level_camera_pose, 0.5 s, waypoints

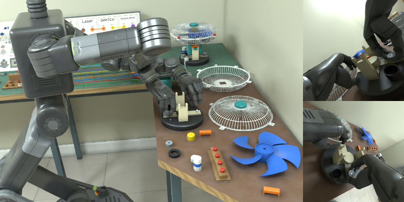R 13 642 1113, 0 100 0, 78 0 -63, 18, tips 14 29 124, 24 62 126, 6 62 125, -10 40 61, -21 40 55. L 132 637 1156, 27 78 -56, -34 62 70, 29, tips 15 -25 124, 24 -69 125, 6 -69 126, -10 -40 66, -21 -39 60. Camera 688, -3 47 88, 100 7 0
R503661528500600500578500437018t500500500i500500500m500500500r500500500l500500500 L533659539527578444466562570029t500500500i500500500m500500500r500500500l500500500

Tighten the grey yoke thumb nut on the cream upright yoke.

R504661528500600500504500400002t502516495i498491497m500493497r500501496l500501497 L533661539527579445465562571047t498518500r500500499
